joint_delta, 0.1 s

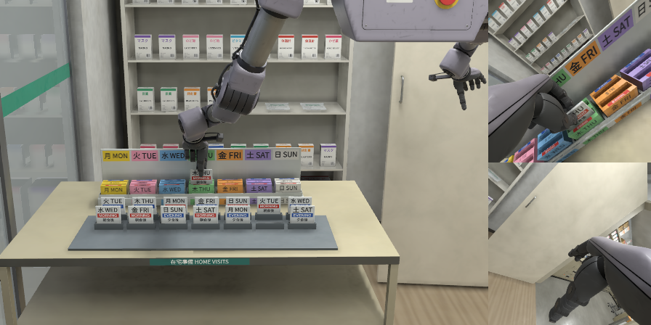R joints 65 13 7 124 25 -123, 768 -443 308, 25 -39 -89, 82 -40 41, 96, tips 15 -12 123, 26 105 124, 5 106 125, -16 106 122, -40 102 103. L joints 19 20 51 36 -34 -26, 551 455 109, 7 1 -100, -100 4 -7, 0, tips 15 -39 124, 21 -54 125, 5 -53 125, -12 -43 55, -28 -40 51. Torso joints 805. Base. Camera -1249 340 700, 95 -1 -30, -1 -100 0

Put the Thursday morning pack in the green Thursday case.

R500500499500500500500 L515496462517519472499t502487495i499507497m500505497r500501501l500500500 B500500500
